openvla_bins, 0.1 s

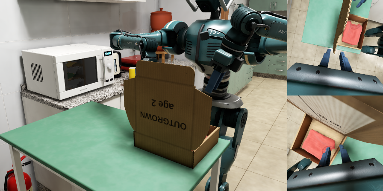R 25 6 1002, 3 100 4, -100 3 -8, 29. L 209 -27 755, -28 81 51, 60 -26 76, 30. Base. Camera 528, 0 -95 -32

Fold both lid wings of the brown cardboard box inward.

122 120 128 128 116 124 68 128 128 128 128 128 128 69 128 128 128
